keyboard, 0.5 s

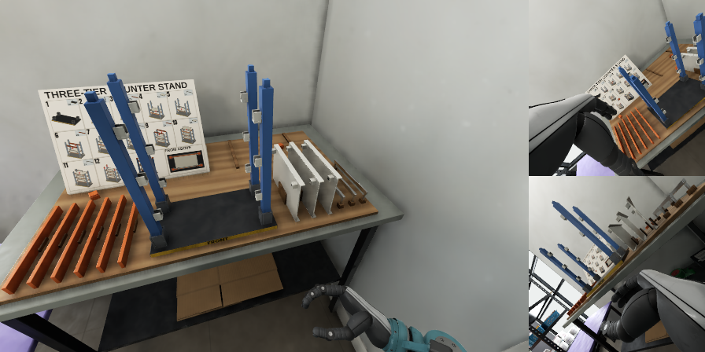R 96 470 165, -98 -3 -21, -21 2 98, 37, tips 16 21 124, 21 73 125, 4 73 125. L -300 81 153, 2 100 0, 28 0 -96, 96, tips 15 12 123, 21 -106 124, 4 -106 125. Base. Head -16 38. Camera 1279, 0 61 79, 100 0 0

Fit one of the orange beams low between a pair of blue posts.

L> a87 f56 w46 i5 q14 l14
